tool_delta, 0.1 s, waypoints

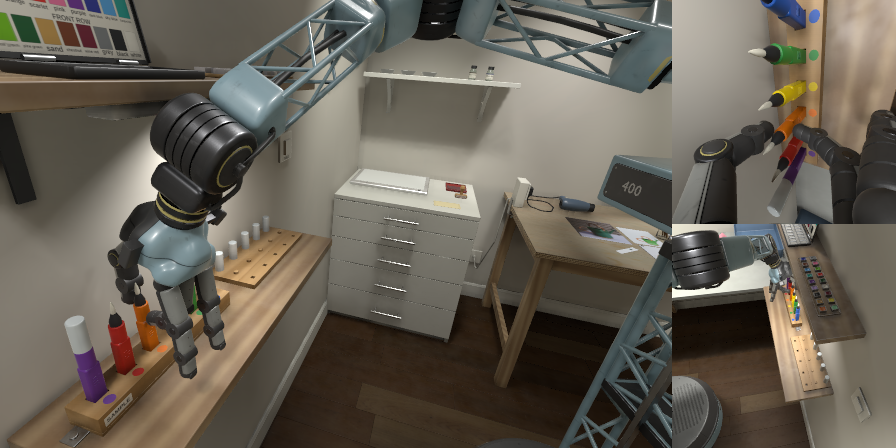R -257 329 410, -44 89 13, 81 45 -37, 24, tips 0 -26 176, 30 116 165, 0 22 177, -30 118 162. Base. Camera 443, 3 41 91, 100 -7 0

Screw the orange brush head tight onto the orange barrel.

R499500499500500441502t500499500i500507494m500500500r500506496 B500500501
